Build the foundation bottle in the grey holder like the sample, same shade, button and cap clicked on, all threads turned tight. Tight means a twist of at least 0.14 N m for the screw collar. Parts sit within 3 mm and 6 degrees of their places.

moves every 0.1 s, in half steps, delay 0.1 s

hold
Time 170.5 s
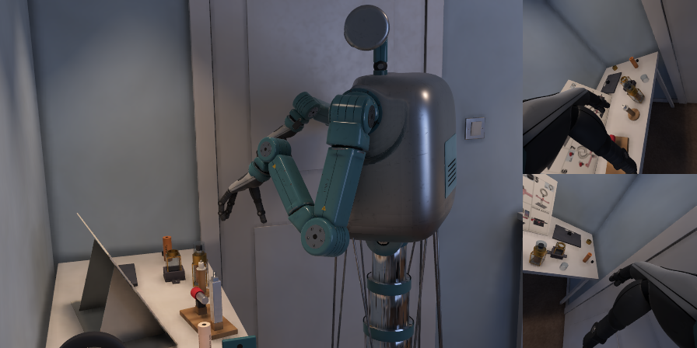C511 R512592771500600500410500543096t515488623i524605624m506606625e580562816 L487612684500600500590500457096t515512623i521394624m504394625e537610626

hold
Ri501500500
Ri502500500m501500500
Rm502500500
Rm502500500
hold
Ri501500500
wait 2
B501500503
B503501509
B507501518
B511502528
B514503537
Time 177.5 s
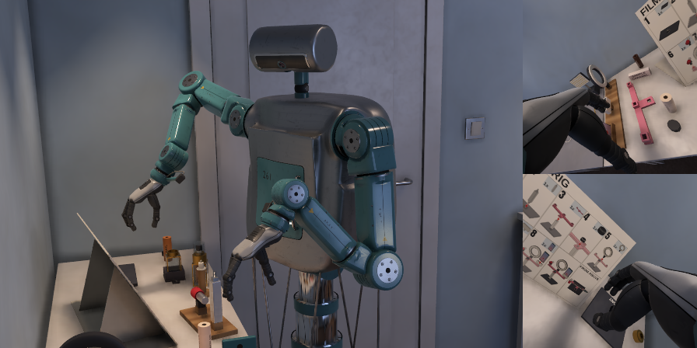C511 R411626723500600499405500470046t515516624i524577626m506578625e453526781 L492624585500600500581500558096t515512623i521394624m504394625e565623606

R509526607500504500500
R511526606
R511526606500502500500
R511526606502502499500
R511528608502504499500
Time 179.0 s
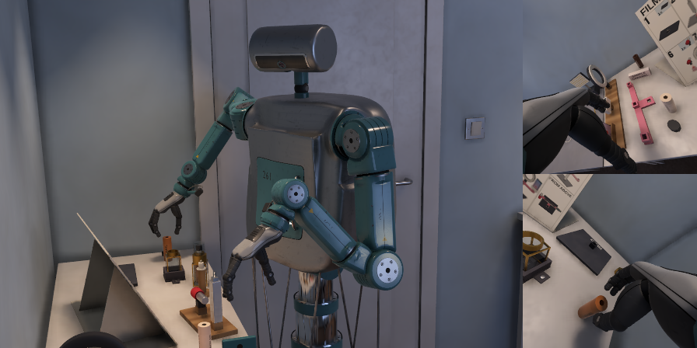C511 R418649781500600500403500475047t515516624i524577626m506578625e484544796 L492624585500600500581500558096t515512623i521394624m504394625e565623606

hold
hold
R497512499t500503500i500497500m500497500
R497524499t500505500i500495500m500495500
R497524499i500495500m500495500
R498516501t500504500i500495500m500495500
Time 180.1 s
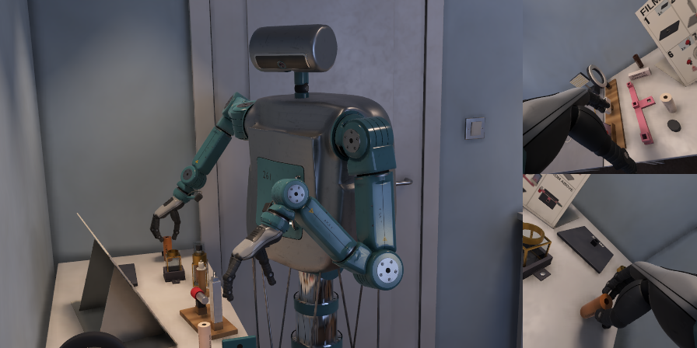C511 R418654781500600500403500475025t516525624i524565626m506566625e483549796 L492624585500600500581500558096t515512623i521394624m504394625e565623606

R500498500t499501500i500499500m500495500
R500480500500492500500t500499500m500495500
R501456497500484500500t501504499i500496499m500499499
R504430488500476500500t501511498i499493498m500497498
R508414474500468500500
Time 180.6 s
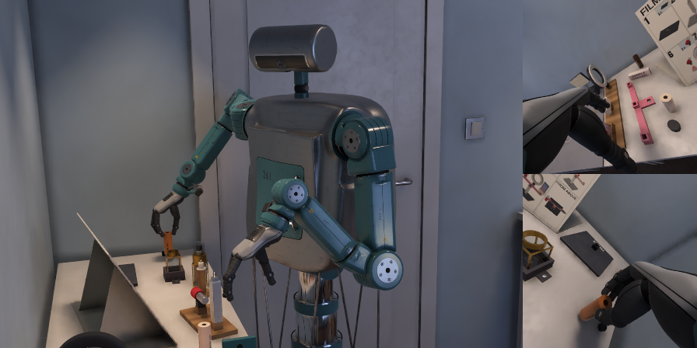C511 R418646780500600500406500466022t515525624i524562626m506562625e486543796 L492624585500600500581500558096t515512623i521394624m504394625e565623606

R514414455500464500500t501512497i499494498e528450495
R519424437500464500500t501513497i499493498m500496498e523454492
R522440421500464500500t501514497i499492498m500495498
R523452412497464499500t502515496i498491497m500494497
R525464405497464499500t502516496
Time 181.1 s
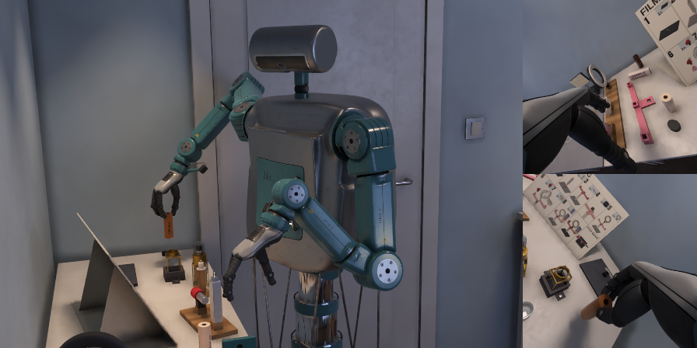C511 R422627763500600500422500437021t515527624i524562626m506562625e490530794 L492624585500600500581500558096t515512623i521394624m504394625e565624606

R526474402500464500500
R525488405500464500500m500494498
R523502414498464501500
R516520442498472501500
R507530470500480500500e472530505
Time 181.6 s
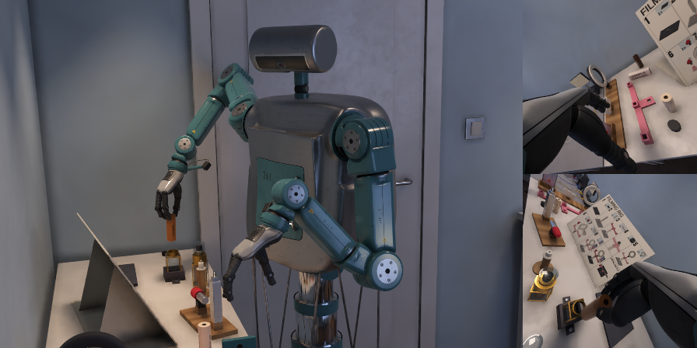C511 R428626741500600500445500416021t515527624i524562625m507562625e479525791 L492624585500600500581500558096t515512623i521394624m504394625e565624606

R501526491e487528506
R499514498e495516504
Re498504501
hold
hold
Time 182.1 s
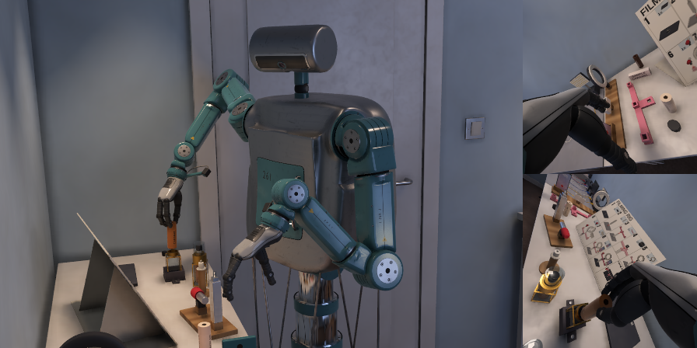C511 R428629740500600500449500414021t515527624i524562625m507562625e477529792 L492624585500600500581500558096t515512623i521394624m504394625e565624606

hold
hold
R497508499494500496500
R495518498492500494500
R495530498494500496500
R499538498
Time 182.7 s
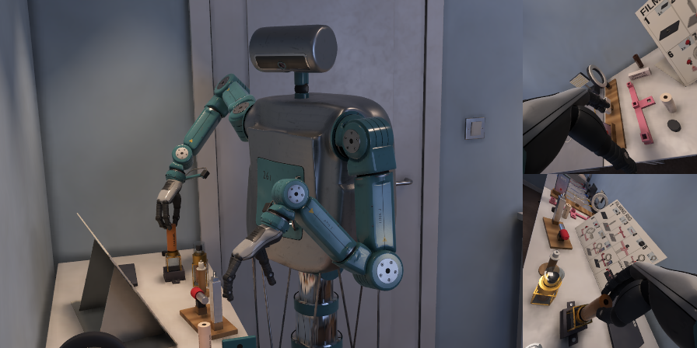C511 R428633739502600496449498414021t515526624i524562625m507562625e477535793 L492624585500600500581500558096t515512623i521394624m504394625e565624606

R499554498
R500564500
R500558500
R500542500
R502528499
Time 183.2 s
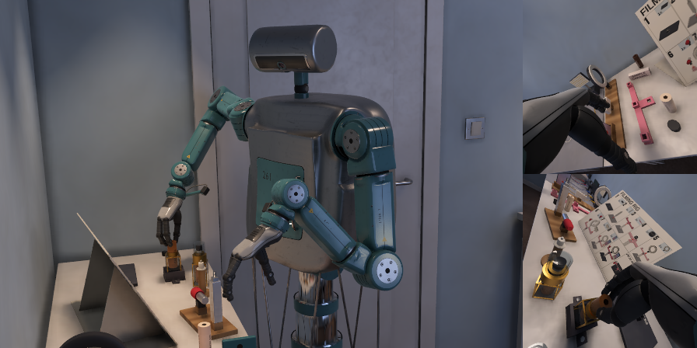C511 R428646739503600496449498414021t515526624i524562625m507562625e471545793 L492624585500600500581500558096t515512623i521394624m504394625e565624606

R500520500
R501512502
hold
hold
Rt503516495i499491497
hold
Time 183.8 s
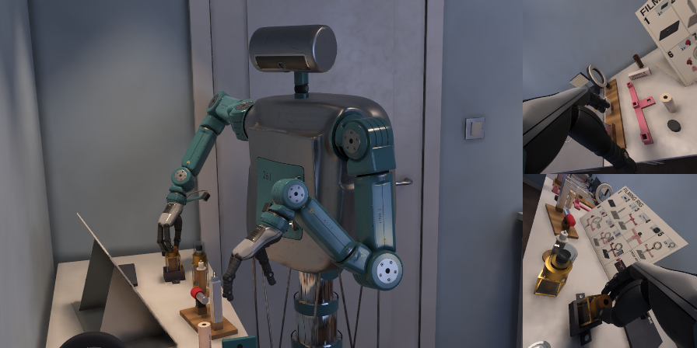C511 R428649739503600496448498414021t515526624i524562625m507562625e470547793 L492624585500600500581500558096t515512623i521394624m504394625e565624606

hold
Rt501508499i499495499m500497499
R500500500500502500500t499500500i499500500m500499500
Rt500499500i499501500m500501500
R499496498t500499500i500502500m500502500
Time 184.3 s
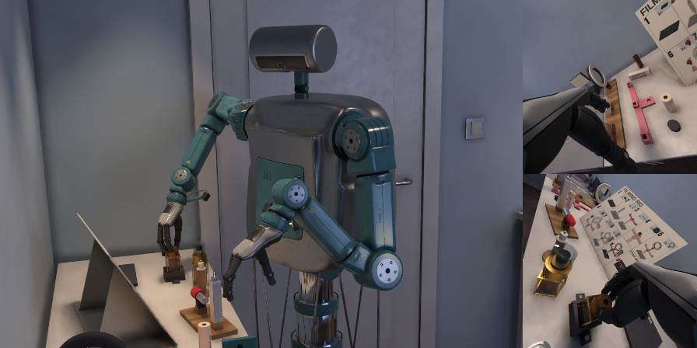C511 R428649739503600496448498415022t515526624i524563626m507562625e470547793 L492624585500600500581500558096t515512623i521394624m504394625e565624606

R499476498498490501500t500499500i500502500m500503500
R501456497500478500500t500498500i500503500m500503500
R511442488501468502500t500494500i500508500m500508500
R523442473501462502500t500496500
R534454457501460502500t500498500e504482499
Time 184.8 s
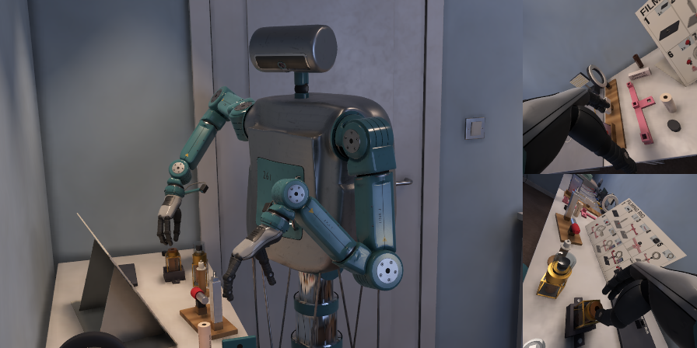C511 R428641738503600497460498408030t515522624i524568626m507567625e473543794 L492624585500600500581500558096t515512623i521394624m504394625e565624606

R543468445501460502500m500502500
R545482440501460502500
R546490438500460500500
R548496435500460500500
R548500435501460502500
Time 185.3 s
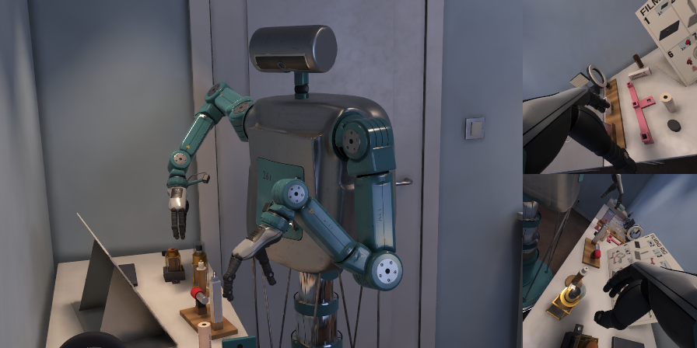C511 R440633722502600498499498400037t515520624i524573626m507573625e466539791 L492624585500600500581500558096t515512623i521394624m504394625e565624606

R548506437501460502500e449530479
R547512440500460500500
R543520445500460500500
R536528452501462502500
R523536469501468502500
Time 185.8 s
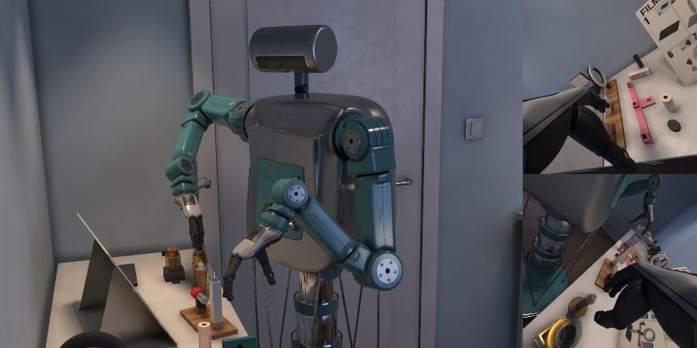C511 R452637707501600500535499406037t515520624i524573626m507573625e451549784 L492624585500600500581500558096t515512623i521394624m504394625e565624606

R512538485500476500500
R504526494500486500500
hold
hold
hold
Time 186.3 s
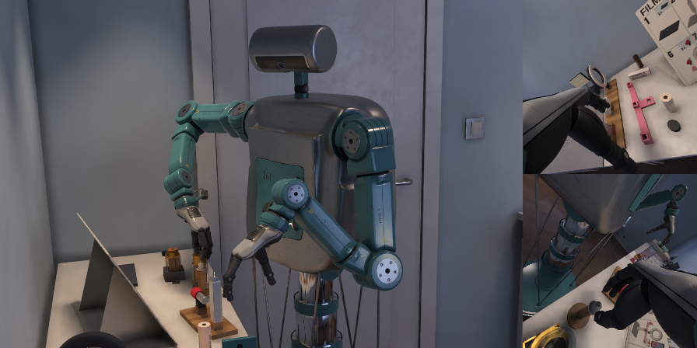C511 R454643703500600500549500413037t515520624i524573626m507573625e446554781 L492624585500600500581500558096t515512623i521394624m504394625e565624606

hold
R498522501t500506500i500493500m500495500
R498540501
R498540501t500505500i500493500m500495500
R498528501t500504500i500493499m500495500
Rt500504500i500493500m500495500
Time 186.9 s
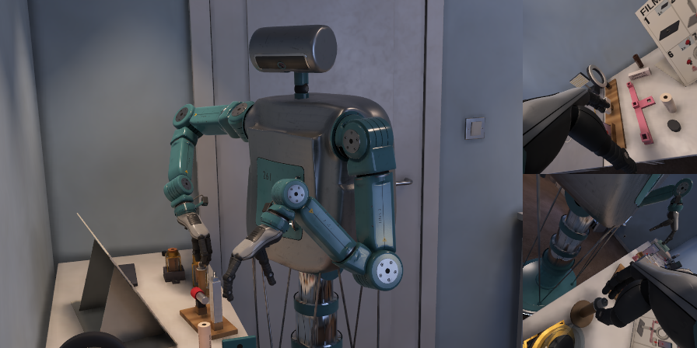C511 R454649703500600500549500413026t515526624i524566626m507568625e444556779 L492624585500600500581500558096t515512623i521394624m504394625e565624606

Rt500504500i500494500m500495500
R500500500t500505500i500495500m500495500
Rt500505500i500493500m500495500
Rt500505500i500494500m500495500
Rt500505500i499496500m500495500
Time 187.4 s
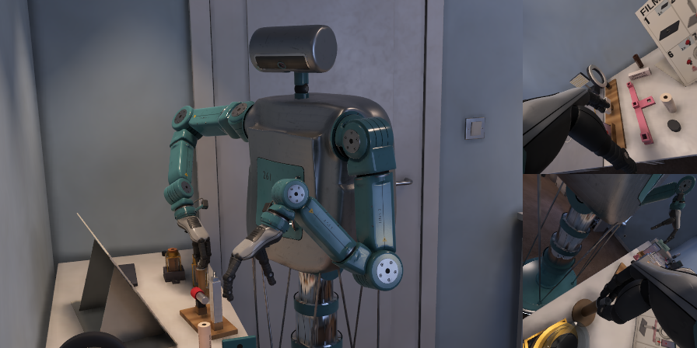C511 R454651703500600500549500413011t515532625i525556626m507559626e443557778 L492624585500600500581500558096t515512623i521394624m504394625e565624606

Rt500503499i499496499m500498499
R500496500t501509497i498494498m499496498
R500478500t502515494i498492496m499494496
R500454500t502517494i498491496m499493496
R500424500m500492497
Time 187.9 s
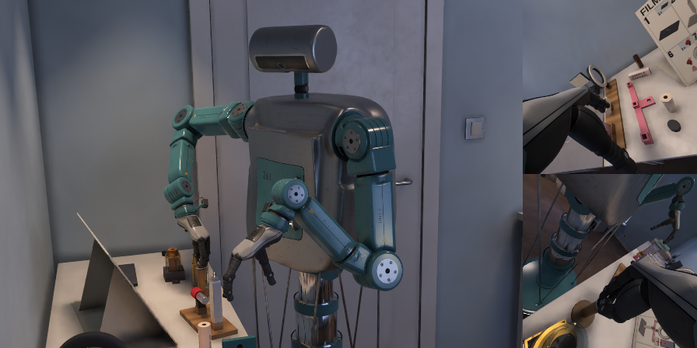C511 R454647703500600500549500413007t515534624i524553626m506558625e445555780 L492624585500600500581500558096t515512623i521394624m504394625e565624606

R499404503m500492497
R487402517
R474412536
R460438556e565464537
R451464567500502500500
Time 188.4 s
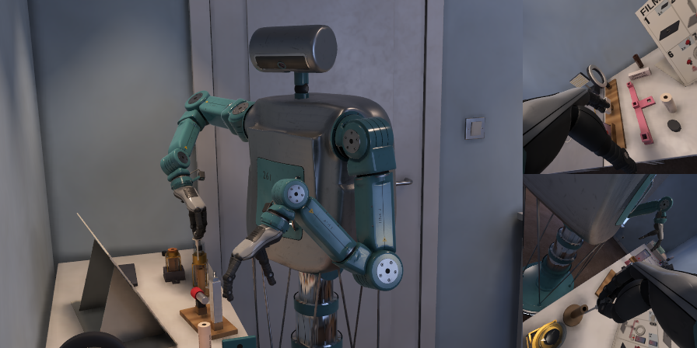C511 R451626707500600500549500413006t515535624i525553625m507558625e455545787 L492624585500600500581500558096t515512623i521394624m504394625e565624606

R454482562499514498500
R461490553500528500500
R466494548500538500500
R467496547500540500500
R466496548500538500500
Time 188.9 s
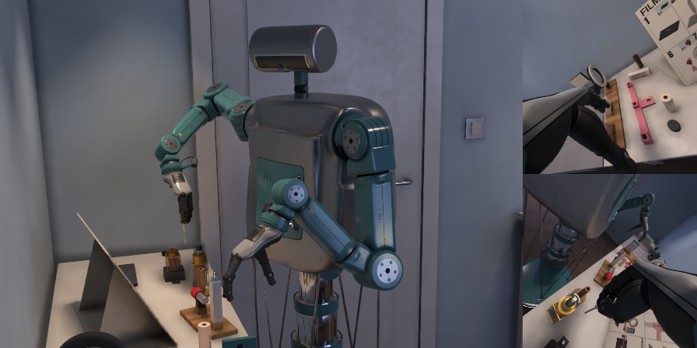C511 R440621724500600499529499404006t515535624i525553625m507558625e471537793 L492624585500600500581500558096t515512623i521394624m504394625e565624606

R466498548500538500500e539492508
R467502545502538499500e534496507
R469506544503538501500
R471512539501538502500
R476518534500538500500
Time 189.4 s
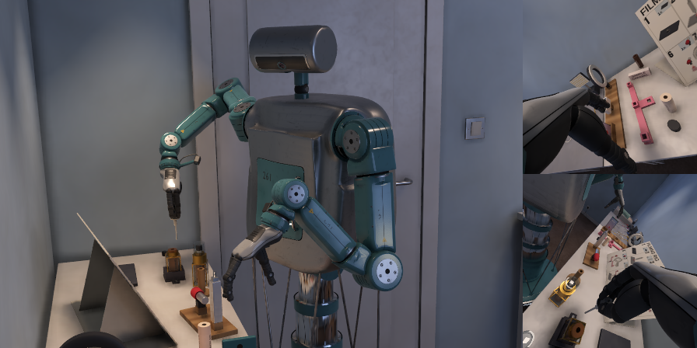C511 R431621736500600500495500400006t515535624i525553625m507558625e480536794 L492624585500600500581500558096t515512623i521394624m504394625e565624606

R482526523500532500500t501515495m499491495
R491530511500524500500
R497524503500514500500
R501514502t501510497i498495498m500494497
hold
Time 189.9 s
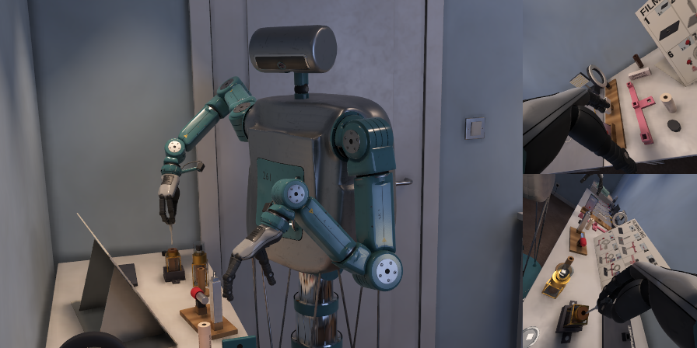C511 R428627740500600499473500404006t515534624i524553625m506558625e479536794 L492624585500600500581500558096t515512623i521394624m504394625e565624606

hold
hold
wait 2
R501508497498500501500
R503520497496500501500
R501532497
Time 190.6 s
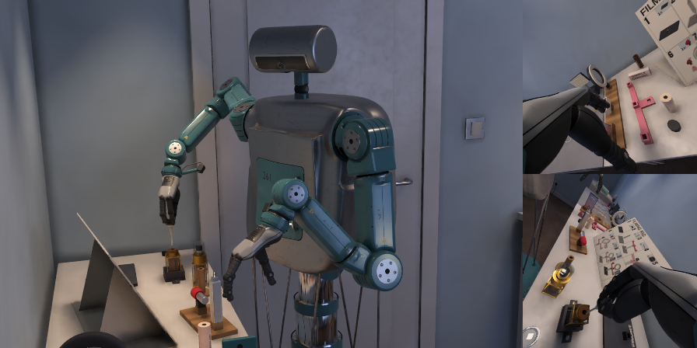C511 R428629740500600499473499404007t515534624i524553625m506558625e479537794 L492624585500600500581500558096t515512623i521394624m504394625e565624606

R502540499
R500552500e481536500
R500560500e477538500
R500552500
R500538500t501512496i498494498m499492497
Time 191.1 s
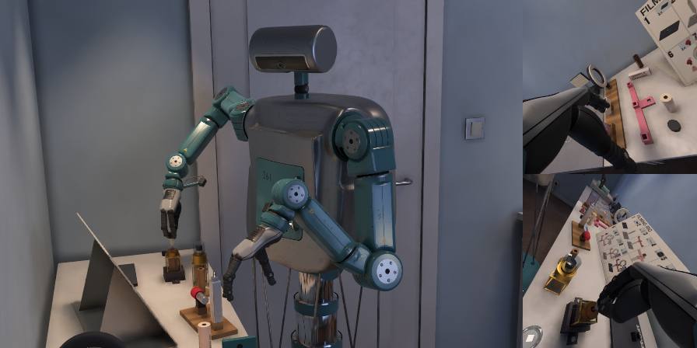C511 R429641739500600498473498404007t515534624i524553625m506558625e474545794 L492624585500600500581500558096t515512623i521394624m504394625e565623606

R500526500t501513496
R499518498
hold
Rt501510497i499494498m500493497
R500500500
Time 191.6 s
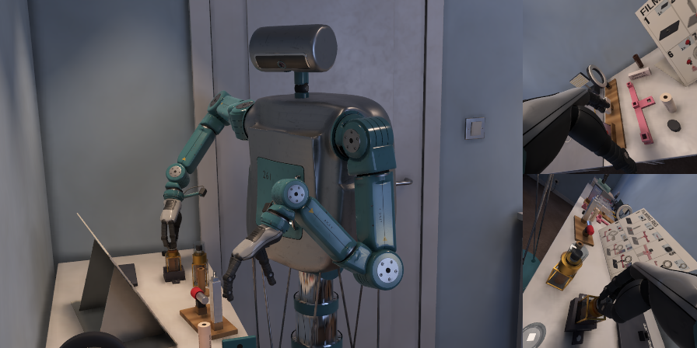C511 R428647739499600498473498404006t515534624i524553626m506558625e471547794 L492624585500600500581500558096t515512623i521394624m504394625e565623606

hold
hold
R500500500500502500500t500505498i499498499m500497498
R502500499500504500500t500501500i500501500m500499500
Rt500499500m500501500
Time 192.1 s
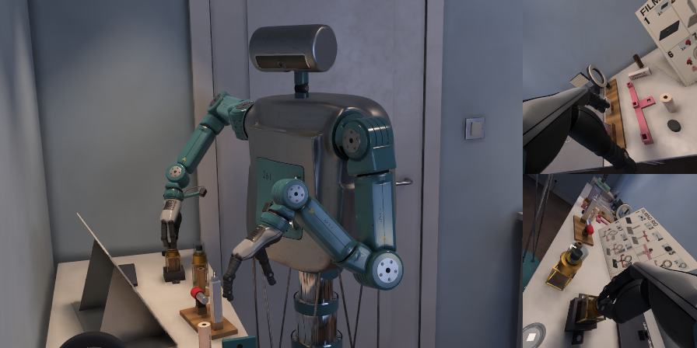C511 R429647739499600498472498404008t515533624i524553626m506558625e471547794 L492624585500600500581500558096t515512623i521394624m504394625e565623606

R500496500500504500500t500499500i500502500m500502500
R498476501500510500500t500498500i500502500m500502500
R495456504500518500500t500498500i500503500m500503500
R475448515499528498500t500492500i500512500m500508500
R450454528500536500500t501487500i500515500m500513500
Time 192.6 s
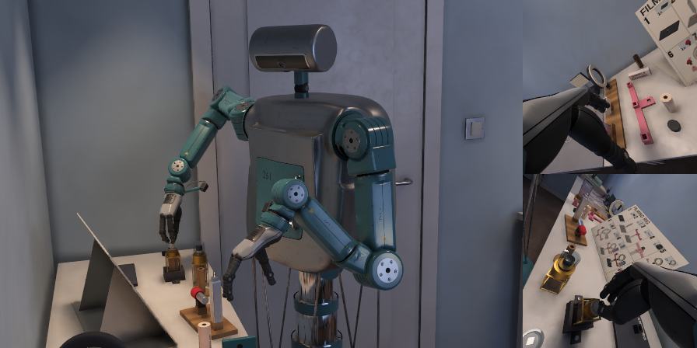C511 R427639741500600498459498409017t514529624i525559626m506563625e474541794 L492624585500600500581500558096t515512623i521394624m504394625e565623606

R429478541500538500500t501483500i499517500m500516500
R419502547500538500500t500482500i499520500m500517500e484510497
R413516549500538500500e473522494
R413522549500540500500t500495500e461520490
R416524550502540499500e458516487
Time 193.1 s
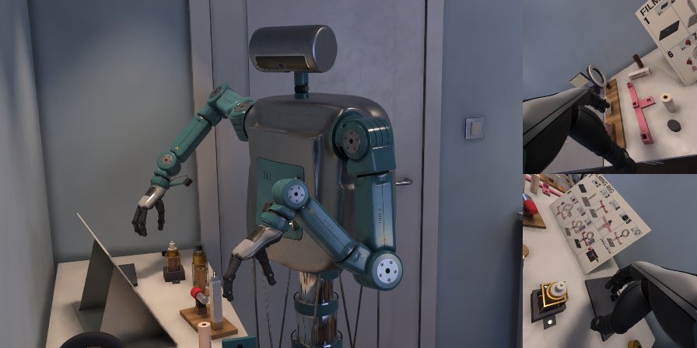C511 R406639753500600498430498428061t515508624i524584626m506584625e469542792 L492624585500600500581500558096t515512623i521394624m504394625e565624606

R417526549502540499500m501501500
R416528550503538501500
R415526548503538501500
R415526548502540499500
R417528549500540500500
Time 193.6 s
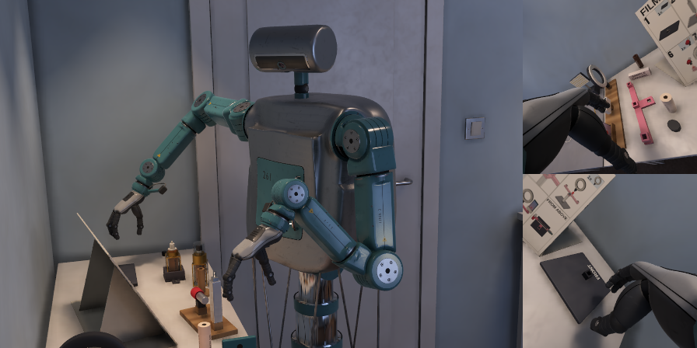C511 R386645765500600499411499454061t515509624i524585626m507585625e459547789 L492624585500600500581500558096t515512623i521394624m504394625e565624606

R417532549501540502500
R419536547503538501500
R428542542503538501500
R438548536502538499500
R460552524502532499500
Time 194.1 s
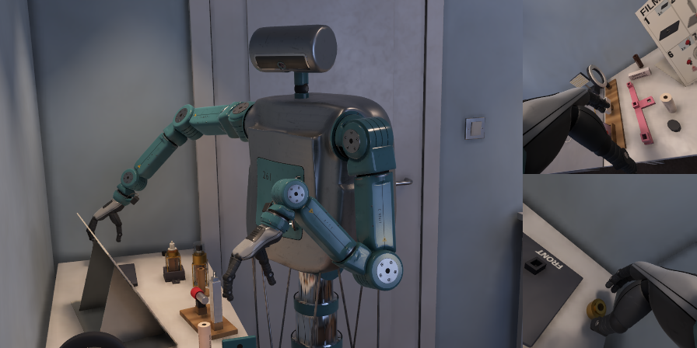C511 R366654777500600499401500488061t515509624i524585626m507585625e444556779 L492624585500600500581500558096t515512623i521394624m504394625e565624606

R481548513503522501500
R496530506
R501512502
hold
R501502497500500500500
